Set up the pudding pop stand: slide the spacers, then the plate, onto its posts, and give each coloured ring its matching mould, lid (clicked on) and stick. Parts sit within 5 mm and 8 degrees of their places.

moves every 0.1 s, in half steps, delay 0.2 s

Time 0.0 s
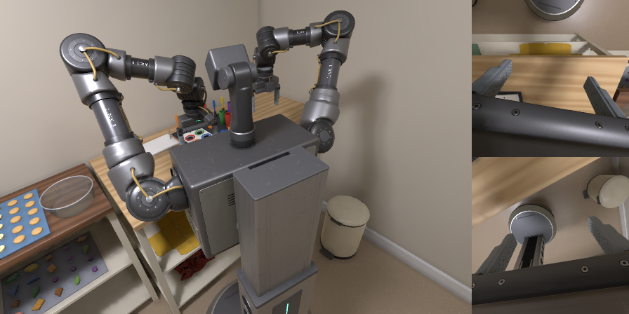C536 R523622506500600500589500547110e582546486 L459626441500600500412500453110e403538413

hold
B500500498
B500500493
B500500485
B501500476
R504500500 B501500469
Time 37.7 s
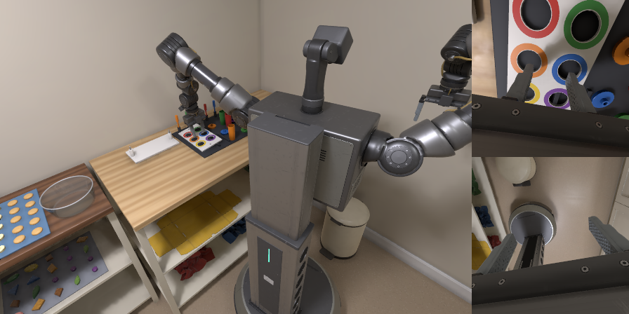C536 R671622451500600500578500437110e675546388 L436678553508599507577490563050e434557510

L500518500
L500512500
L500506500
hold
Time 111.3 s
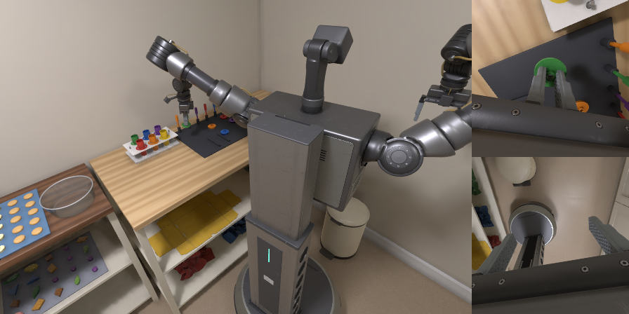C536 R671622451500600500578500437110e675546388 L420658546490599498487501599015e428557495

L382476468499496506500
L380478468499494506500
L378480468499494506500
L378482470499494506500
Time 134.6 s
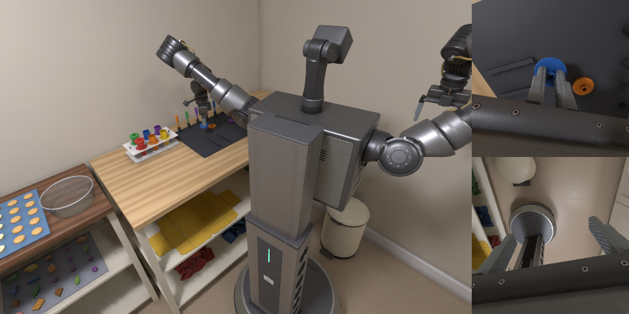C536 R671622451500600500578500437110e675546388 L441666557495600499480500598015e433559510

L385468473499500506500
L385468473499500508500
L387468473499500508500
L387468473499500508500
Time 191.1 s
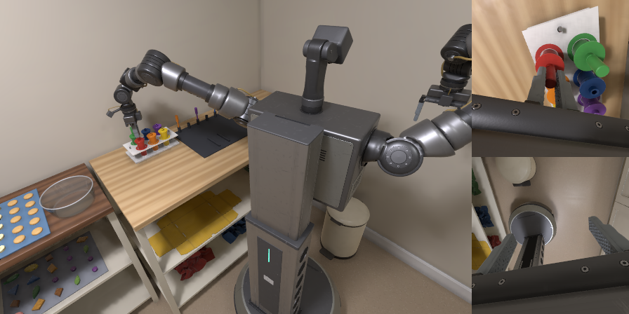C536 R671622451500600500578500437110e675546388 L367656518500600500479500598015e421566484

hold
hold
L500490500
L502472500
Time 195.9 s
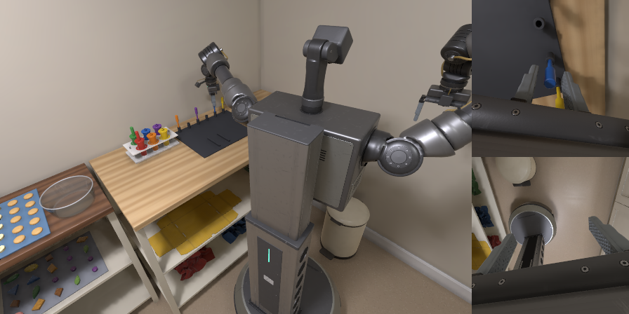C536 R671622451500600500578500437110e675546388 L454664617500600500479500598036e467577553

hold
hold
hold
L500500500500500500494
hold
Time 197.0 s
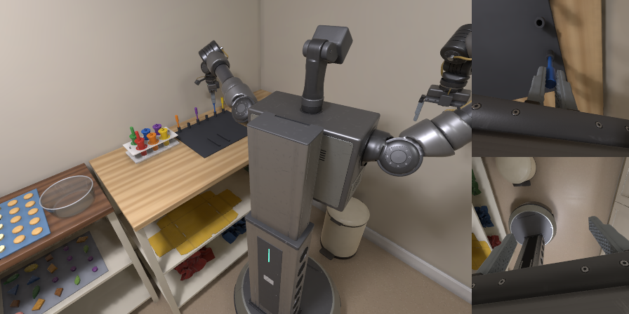C536 R671622451500600500578500437110e675546389 L454660617500600500479500598015e468574552

L456418458
L434440440
L416458426
L409470419
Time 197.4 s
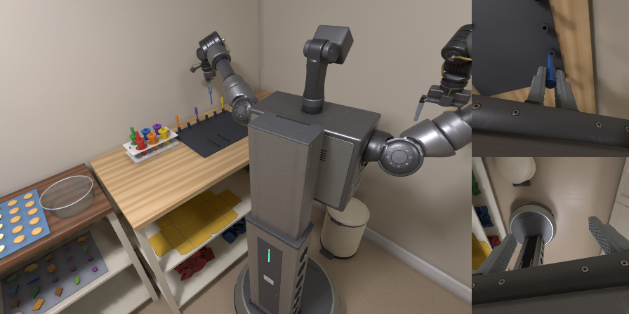C536 R671622451500600500578500437110e675546389 L450639613500600500479500598015e468564547

L409478417
L411484418
L411486418
L409486419
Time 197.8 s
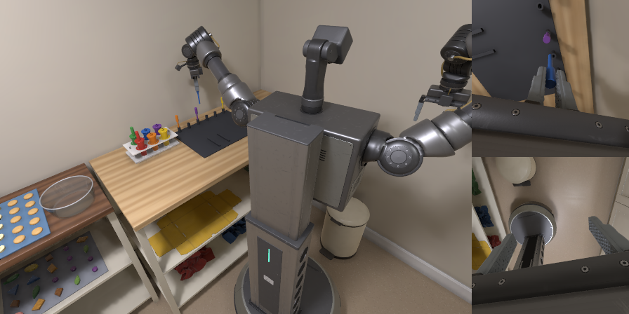C536 R671622451500600500578500437110e675546389 L435633600500600500479500598015e457557535

L409486419e464482443
L409488419
L409486419
L411486418
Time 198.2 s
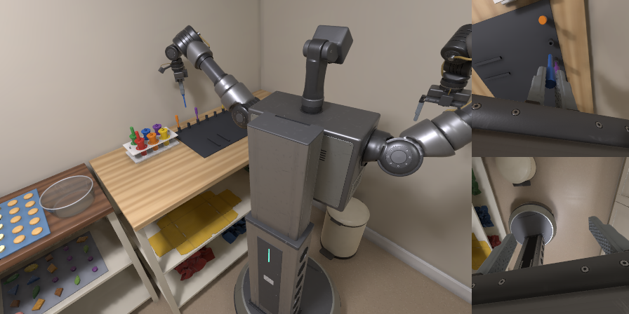C536 R671622451500600500578500437110e675546389 L415630582500600500479500598015e447554523

L409486419
L409488419
L410492421
L412496420
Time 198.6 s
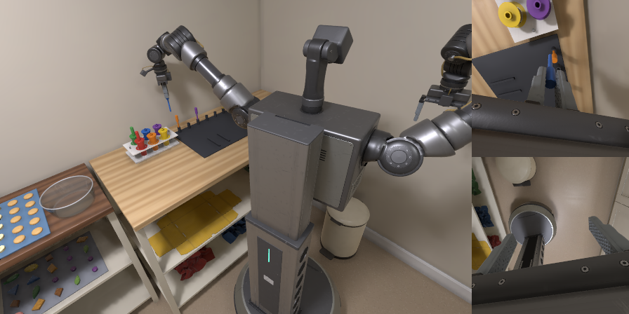C536 R671622451500600500578500437110e675546388 L397627566500600500479500598015e441552515

L412506422
L414520422
L431532437
L456540460
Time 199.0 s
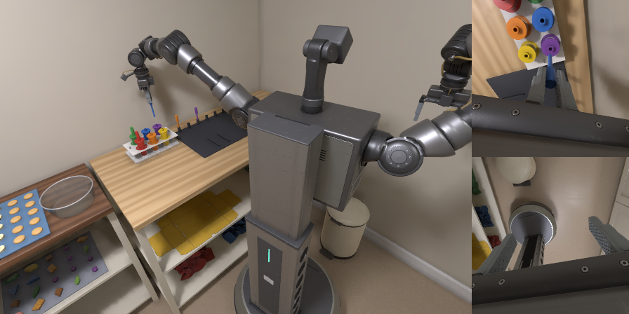C536 R671622451500600500578500437110e676546388 L379626550500600500479500598015e436556510

L480534484
hold
hold
hold
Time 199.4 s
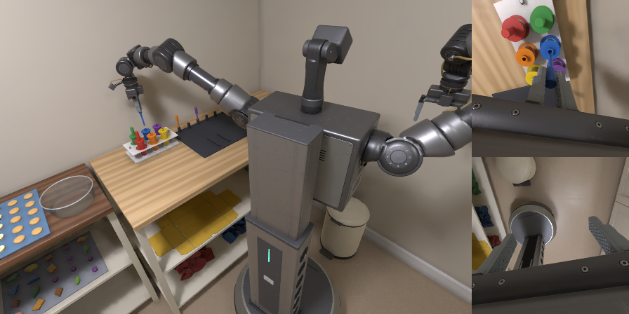C536 R670622451500600500578500437110e675546388 L369633541500600500479500598015e430561507

hold
L500506498
L500512498500500502500
L500516498
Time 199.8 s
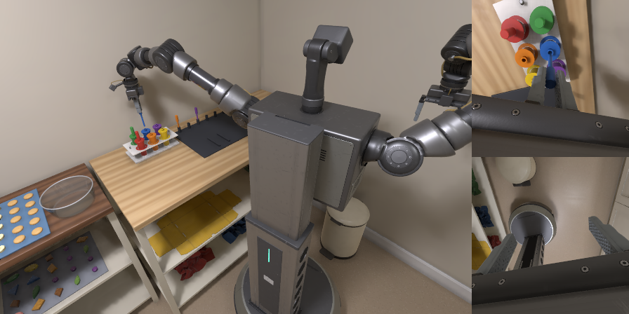C536 R671622451500600500578500437110e675546388 L369634541500600500479500598015e430562507

L500516498
L500518500
L500518500
hold
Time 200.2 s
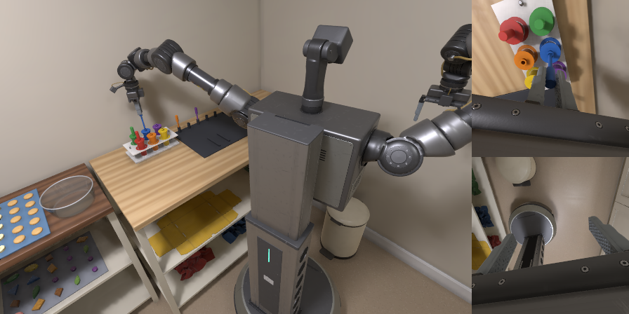C536 R671622451500600500578500437110e675546389 L369636541499600500479500598015e429562506

L500504500
hold
hold
L500516500
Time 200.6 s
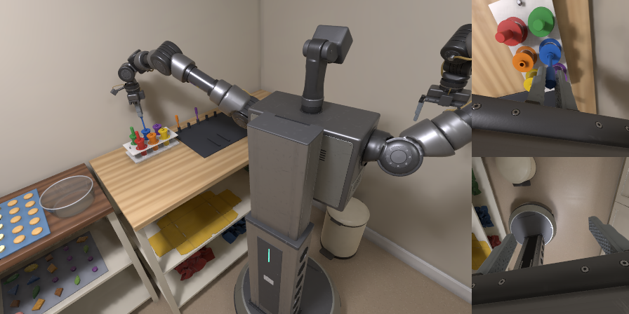C536 R671622451500600500578500437110e675546389 L369639541499600500479500598015e428563505

L500532500
L500550500
L500556500
L500556500
L500548500
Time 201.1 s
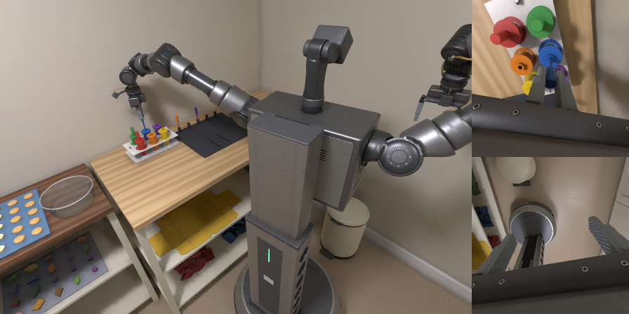C536 R671622451500600500578500437110e675546388 L369644541499600500479500598015e426565504

L500534498
L500522500
L500510500
hold
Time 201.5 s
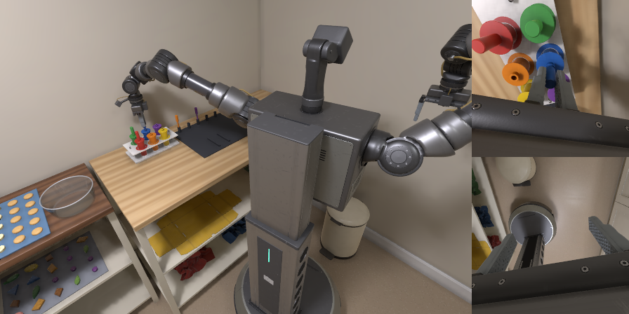C536 R671622451500600500578500437110e675546388 L369654541499600500479500598015e423570503

hold
L500500500500502500521
hold
hold
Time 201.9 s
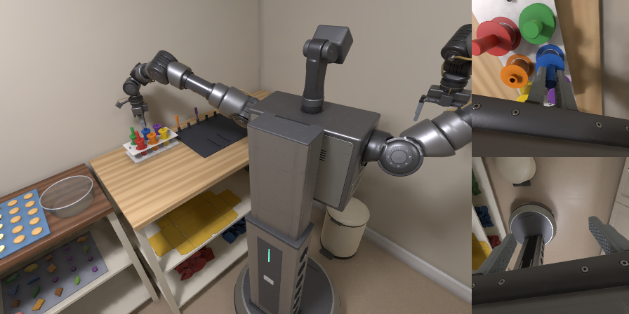C536 R671622451500600500578500437110e675546388 L369655541499600500479500598015e423571503

hold
L502488500
L502470500
L504440502
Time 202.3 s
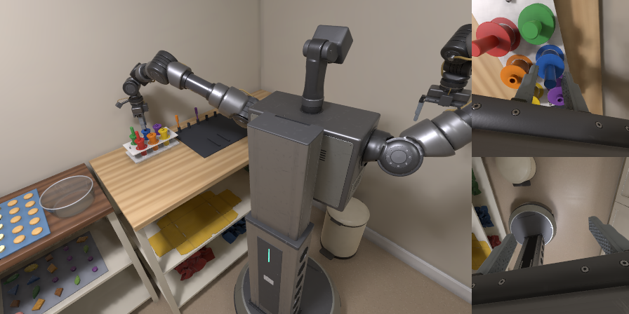C536 R671622451500600500578500437110e675546388 L369655541499600500480500598036e423571503

L511408507
L524404522
L546428542
L564472558
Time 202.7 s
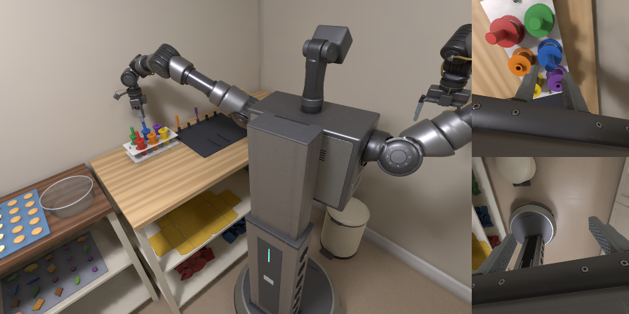C536 R670622451500600500578500437110e675546389 L370642542499600500480500598036e426565504

L576514573
L580540576500498498500
L582548578
L584550576
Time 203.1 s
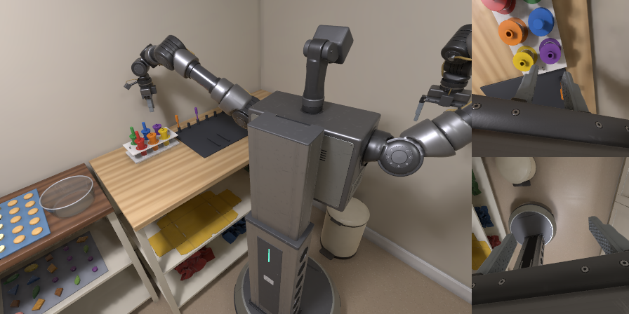C536 R671622451500600500578500437110e675546389 L383638554499600500480500598036e432559508

L584552576
L571552563
L549546545
L524532524
